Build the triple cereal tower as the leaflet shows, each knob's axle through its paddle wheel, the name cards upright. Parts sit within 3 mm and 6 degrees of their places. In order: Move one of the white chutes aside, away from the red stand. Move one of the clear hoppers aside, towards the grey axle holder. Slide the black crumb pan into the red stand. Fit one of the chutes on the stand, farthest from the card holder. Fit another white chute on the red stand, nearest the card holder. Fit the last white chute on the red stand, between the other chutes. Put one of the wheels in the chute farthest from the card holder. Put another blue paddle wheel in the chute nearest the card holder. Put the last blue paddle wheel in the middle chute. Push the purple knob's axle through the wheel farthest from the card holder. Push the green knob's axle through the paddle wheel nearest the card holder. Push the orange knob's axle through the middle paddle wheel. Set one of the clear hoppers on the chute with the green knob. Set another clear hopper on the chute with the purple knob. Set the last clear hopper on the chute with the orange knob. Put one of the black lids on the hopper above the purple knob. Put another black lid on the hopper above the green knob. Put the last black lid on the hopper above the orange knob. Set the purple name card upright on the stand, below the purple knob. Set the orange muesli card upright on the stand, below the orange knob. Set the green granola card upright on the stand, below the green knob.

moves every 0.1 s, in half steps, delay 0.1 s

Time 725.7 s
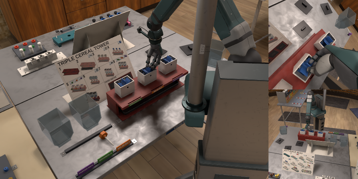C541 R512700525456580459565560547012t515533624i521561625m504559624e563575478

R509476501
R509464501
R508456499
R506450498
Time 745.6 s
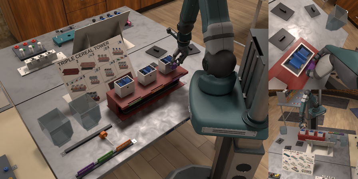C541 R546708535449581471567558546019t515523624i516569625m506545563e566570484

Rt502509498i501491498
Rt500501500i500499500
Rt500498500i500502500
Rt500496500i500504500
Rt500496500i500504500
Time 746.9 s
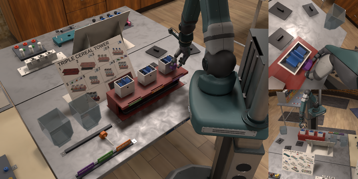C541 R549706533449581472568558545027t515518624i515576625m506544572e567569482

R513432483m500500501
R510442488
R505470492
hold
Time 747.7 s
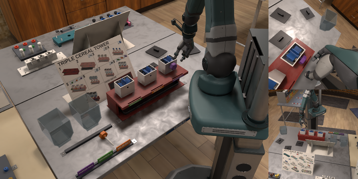C541 R551693530449581473568558544027t515518624i515576625m506543574e570561469

R573546467501502502500
R593558457503502501500
R604566451503502501500
R607570448503502501500
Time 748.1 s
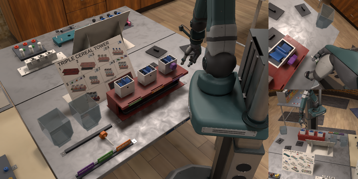C541 R562701524449582474569557544028t515517624i515577625m506543574e574563473

R605568449503504501500
R597562451503506501500
R576562457504504500500
R547564472
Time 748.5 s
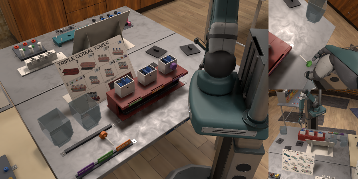C541 R581714515450583476571556542028t515517624i515577625m506543574e586569482

R527554486
R517530494
hold
hold
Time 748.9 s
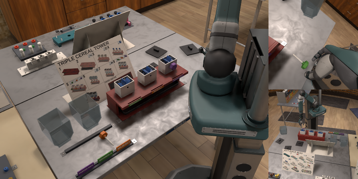C541 R586724512450584477572555542028t515517624i515577625m506543574e592576490

hold
hold
R510530492501506504500
R509556490501510504500
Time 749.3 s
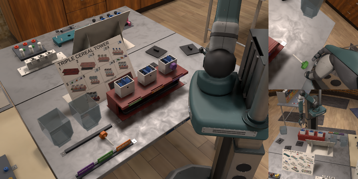C541 R586723512450584477572554543028t515517624i515577625m506543574e592576490

R509572490502512506500
R508570493504510505500
R505558490
R502544489
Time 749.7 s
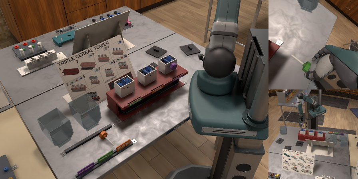C541 R586736511448584481575555537028t515517624i515577625m506543574e594588500

R502532489501498504500
R502526489
R505516492501498504500
hold
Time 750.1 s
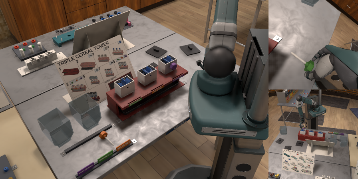C541 R584743510448584481575555537028t515517624i515576625m506543574e595595505

R508504493
Ri499503501
Rt500506500i499496501
Rt500503500i500498501
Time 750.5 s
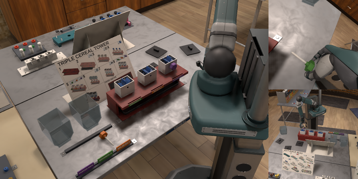C541 R584743510448584481575554538027t515517624i516574625m506543574e594596505

Rt500507499i500495499m500500499
Rt501514497i502488497m500500497
Rt501520495i502481495
Rt501519496m500500497
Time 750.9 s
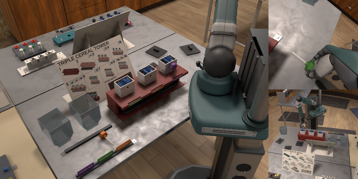C541 R583744510448584481575555538019t515523624i516570625m506543573e594596505

R511498496m500500497
R511480496m500500497
R511458494m500500497
R508440493500500504500i503482495m500500497
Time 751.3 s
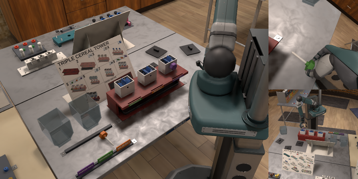C541 R583742510448584481575555538018t515524624i515570625m506543569e594594504

R502432493498502505500
R481422494488504507500m500500497
R457414494477504508500
R437414491473502508500
